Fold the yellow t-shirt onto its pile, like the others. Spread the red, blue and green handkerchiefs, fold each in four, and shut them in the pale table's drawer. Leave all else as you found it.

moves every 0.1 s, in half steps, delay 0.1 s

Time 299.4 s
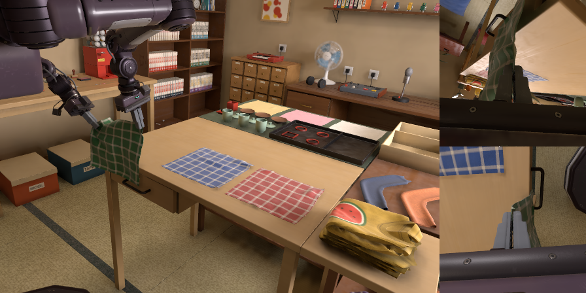C523 R438597514517597515445522420002e473498456 L390610541570567475513523597002e285514541

R515524517 L506520506479482515500
R514522519499500502500 L508516510479482515500
R516522520 L512512515479480515500
R517522521499500502500 L512512515479480515500
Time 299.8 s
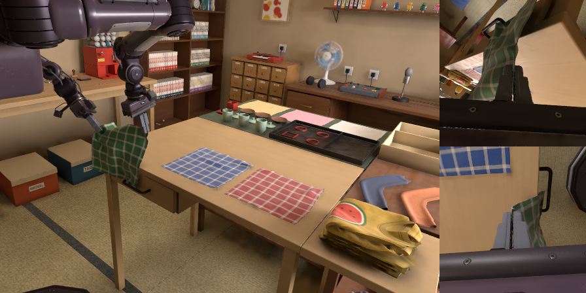C523 R441602518515598513444520419002e472501458 L391614544566570473496540591002e290516543

R517520521e487506516 L512512515477480514500
R517520521497500501500e485510519 L512510515477480514500
R517520521e487518516 L512510515477480514500
R516520520499500502500e489516514 L513510516477480516500
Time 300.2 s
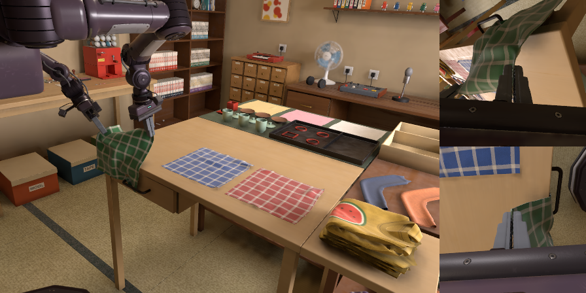C523 R445607524515598511444518419002e469504461 L394617548563571470477554581002e296518545

R516520520499500502500 L513512513477482516500
R517520521499500502500 L515508514477482514500
R517522521499500502500 L512512515477480514500
R517520521499500502500 L512512515479480515500
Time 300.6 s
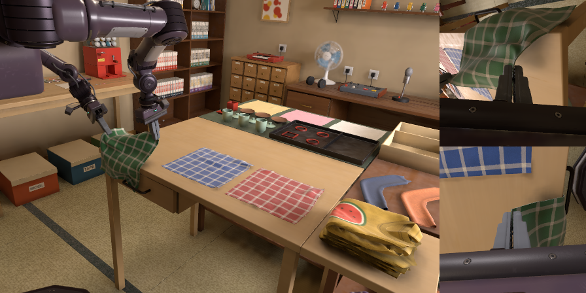C523 R449612529514599510444516419002e467507464 L397620552560572465460564565002e302521547

R516520520499500502500 L512510515479480515500
R517520521499500502500 L512510515476480515500
R516518520 L511510512479482515500
R510510511 L507504507487490508500
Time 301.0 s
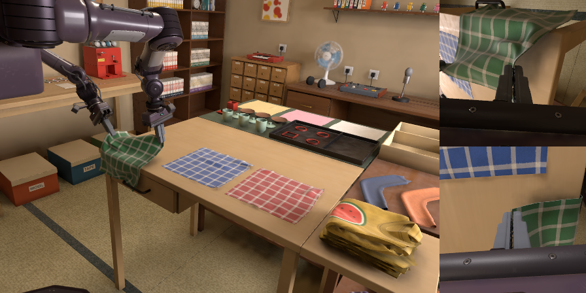C523 R452617535512599509443514419002e463511467 L400623555557572461443569545002e309524547

R503502502500500500500
R501498496
hold
hold
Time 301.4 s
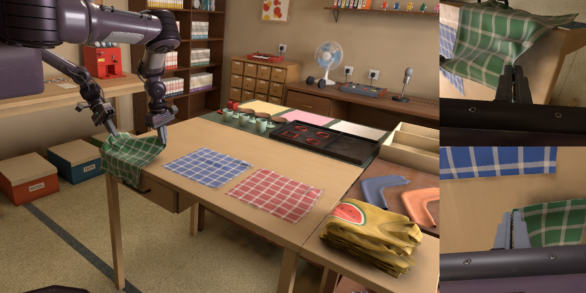C523 R453618536512599509443514419002e462512467 L400623556557572460441569541002e310524547

hold
L501500498
R502500497
L502498497
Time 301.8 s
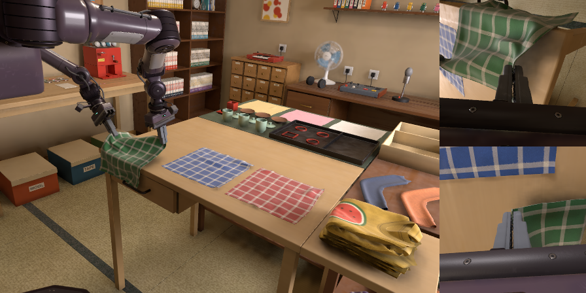C523 R453618536512599509443514419002e462512467 L400623556556572460441569541002e310524547

hold
hold
L499498497
hold
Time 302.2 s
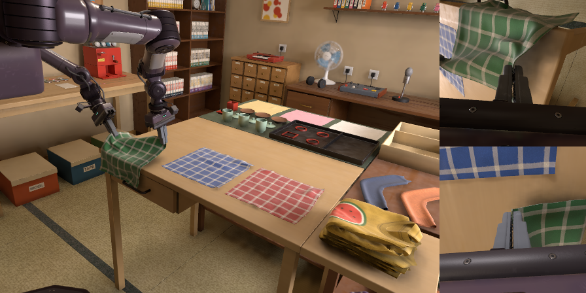C523 R454619536512599509443514419002e462512467 L400623556556572460441569541002e310524547

B503500500
B511500500
B520500501
B528500501
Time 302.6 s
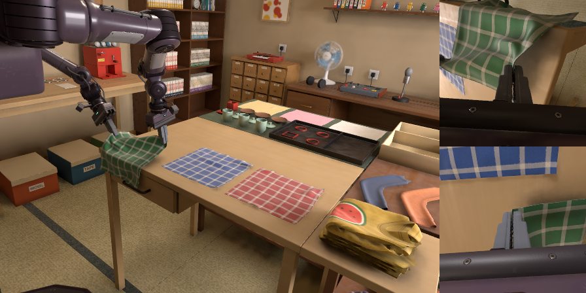C523 R455618538512599509444515419002e465512471 L402623558557572461441569541002e313524551

B534500501
B539501501
B541501502
B541500502
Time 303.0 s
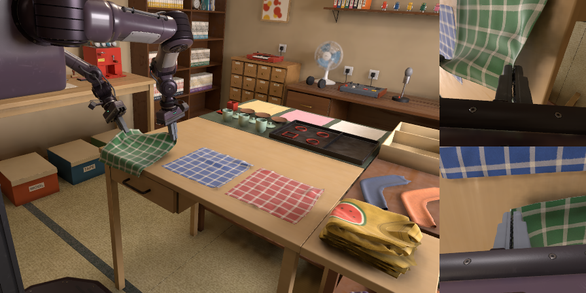C523 R464619552512599509444514419002e474512485 L411624572557572460440569541002e322524565

B539500502
B535501501
B530500501
B523500501
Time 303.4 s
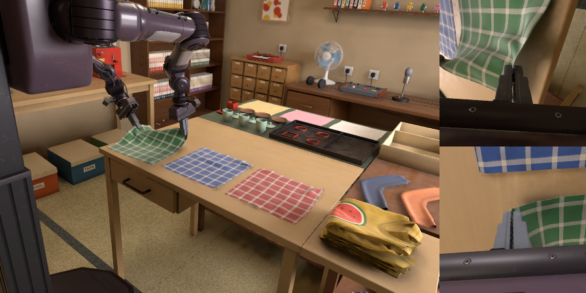C523 R473619566512599509444514418002e483512499 L420624586557572461440569541002e330524577

B514500500
hold
hold
hold
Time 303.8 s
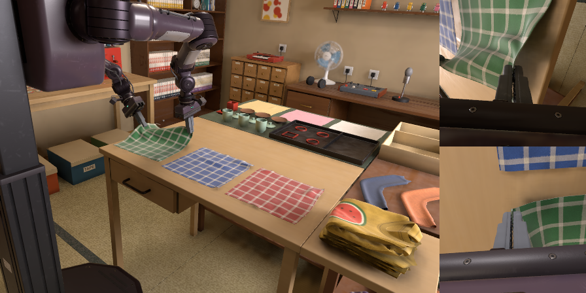C523 R476619570512599509444514418002e486511501 L422624590557572461440569541002e332524580

hold
hold
hold
hold
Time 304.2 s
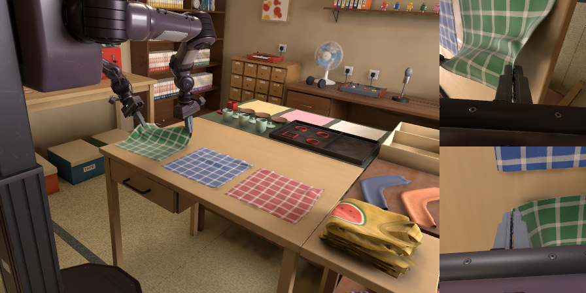C523 R476619570512599509444514418002e485512502 L422623590557572461440569541002e332524580

hold
hold
hold
hold
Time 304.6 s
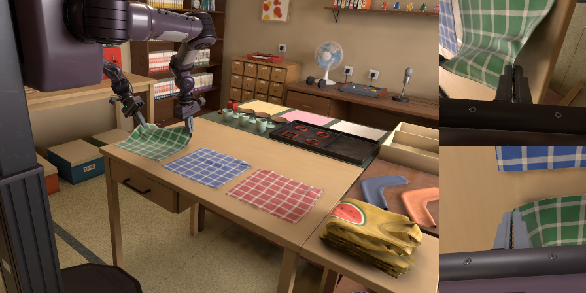C523 R476618570512599509444514418002e485512502 L422623590557572461440569541002e332524580

R503504502499500502500 L505500503
R507508507498500503500 L508500505
R511510509495500504500 L510500507
R511512509495500504500 L511502509
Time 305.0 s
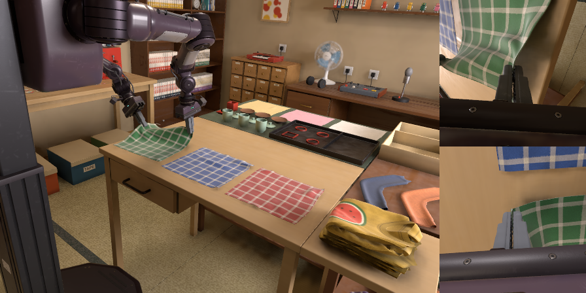C523 R477620571511599507444512418002e483514503 L423624591557572461440569541002e334525580

R512514508497500505500 L512504510
R510516507497500505500 L511506509
R510518507495502504500 L511508509501502498500
R507518504495502504500 L509508508
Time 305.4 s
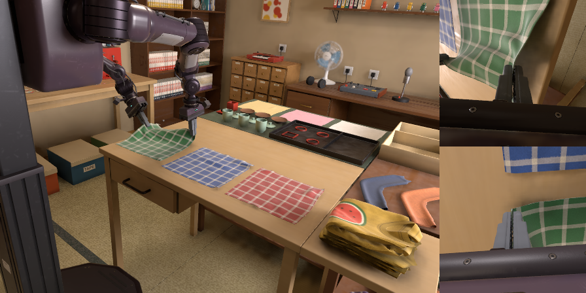C523 R479624574507600504443507418002e477518507 L426625594557572460441569541002e339526581

R506518502496500507500 L507510507
R507518500496500507500 L508510505498500499500
R506518499496500507500 L507512504498498496500
R502516497496500507500 L506512502
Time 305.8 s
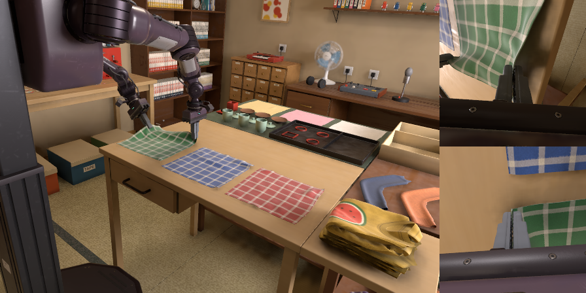C523 R481628575502600499443501418002e469524510 L428628596558571459442570541002e343529580

R502516494497500505500 L503512499498500499500
R499510494498500503515 L503508499498500499515
R499502494501500503514e481514504 L505500496501500498513
R501498496502500501522 L506492494
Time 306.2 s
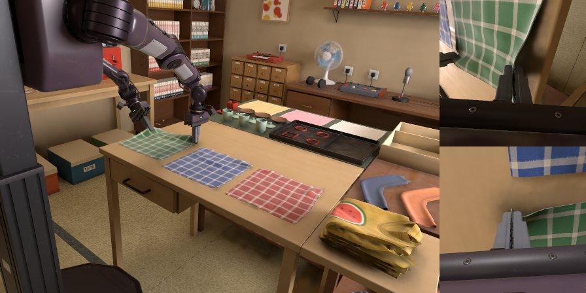C523 R481632576498600497443496418002e459530511 L429631597559570459443572540002e344531579

R504498493e500500500 L502492497500500500500
R503496495e499500502 L498494499
R504496498501500498500e503498499 L490494505
R501496498504500498500 L481494511
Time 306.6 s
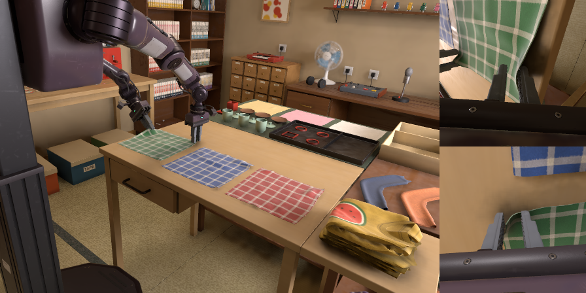C523 R482632577498600497443497418024e460529512 L429629597559569459443572540015e344530580

R504496498505500496500 L477490514
R504496498 L476486511
R504494498504500498500 L475480512
R502492497504500498500 L477478514
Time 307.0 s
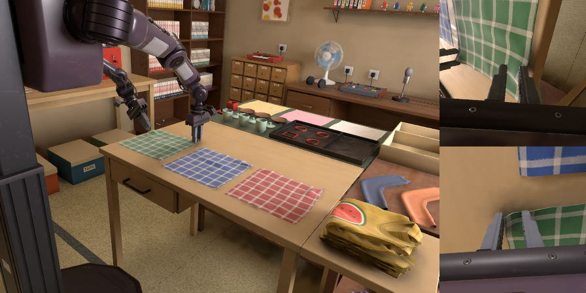C523 R483632578500600500443500418024e462528511 L424627600559569459443572540015e341528580

R502494494 L487484506
R500496493503500499500
L501498496
R500496493
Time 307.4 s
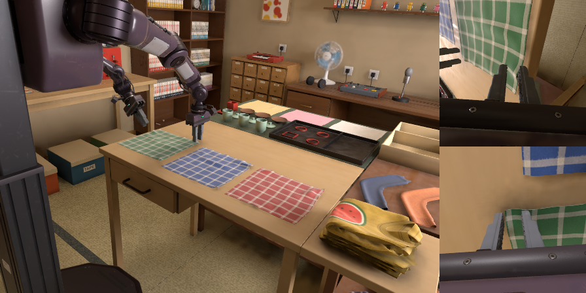C523 R483632579501600502443502418024e464527511 L421625602559569459443572540015e339527581

hold
hold
hold
hold
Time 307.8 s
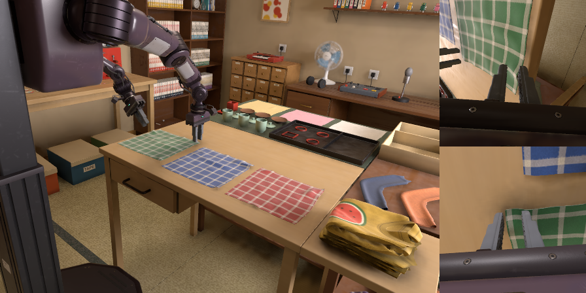C523 R483632579501600502443502418024e464527511 L421625602559569459443572540015e339527581

hold
L501496496
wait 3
R498494492 L499488497502494504500
R498490492 L500480500505486508500
R499488490 L500474500505484510500
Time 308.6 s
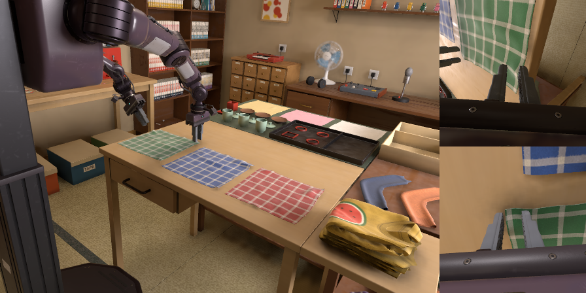C523 R483631579501600502443502418024e464526511 L421623602559572463439570538015e336525581

R499490490 L500472500505482510500
R500490493 L502474501507480512500
R500488493 L502480501506480513500
R498488492 L503484502504480512500
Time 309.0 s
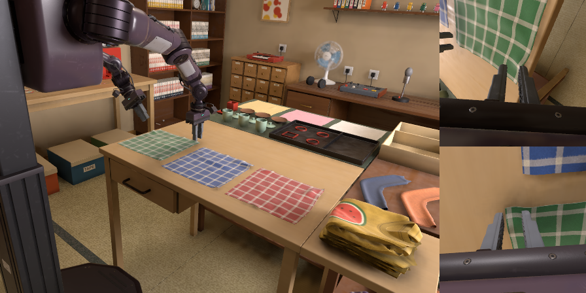C523 R483629579501600502443502418024e466524511 L422618603557578475428562531015e330521581

R498488492500500500503 L502492501503478514504
R498488492 L502498501501474513500
R498488492500500500504 L502500501497474512508
R498488492 L501500498496472514500
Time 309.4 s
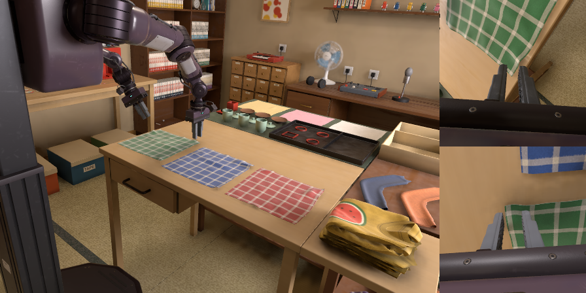C523 R483627578501600502443502418028e468522510 L422617604552584485418554516023e328521580

R498490492 L504498501497472512503
R498490492 L504500501496472514500
R498488492499500502504 L504500501496470514504
R498488492 L504498501497470515500
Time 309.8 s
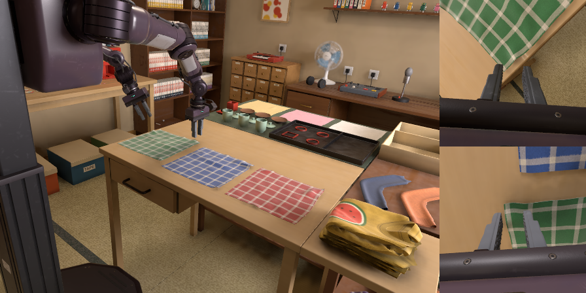C523 R483625578501600501443501418032e470520510 L423618605546589493411546495030e330521581

R498488492 L504500501497470515504
R498490492 L507500500496470514500e530496505
R498490492 L506500499496470514500
R498490492 L507500500496470514500
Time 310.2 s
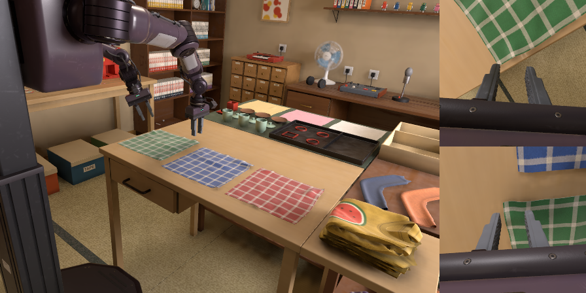C523 R482623578501600501443501418032e472519510 L424618605537593500411535472034e334521582

R497490491501500498503 L507500500496470514500
R495492492 L507500500497470515500
R495492492503500499500 L507500500497472515500
R495492492 L506500499496472514500
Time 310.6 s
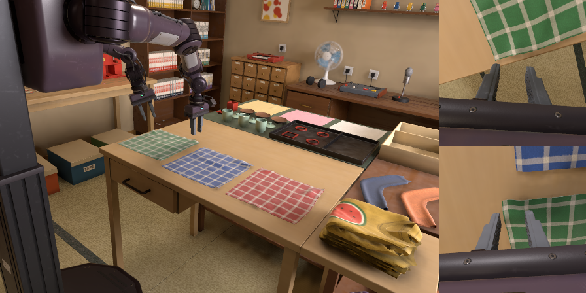C523 R482622577501600502443503418035e475516508 L425619606526597504416525452034e342522582

R495492492 L508500498496472514500
R494492491501500498500 L508500498497474512500
R494492491 L508500498497476512500
R494494491 L507500497497476512500
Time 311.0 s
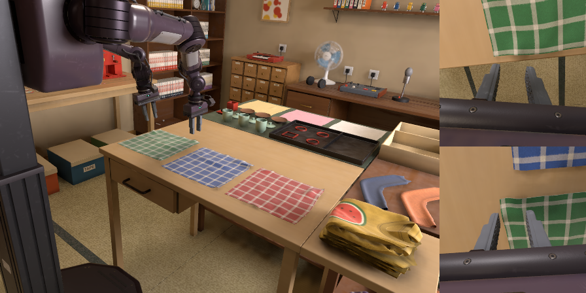C523 R481620576502600503443504418035e477515507 L427619606515599505426515434034e350523582

R494496491 L507498497498478511500
R494494491 L507498497498480511500
R494494494503500499500 L508500498497480508500
R494496494 L508500498497482508500
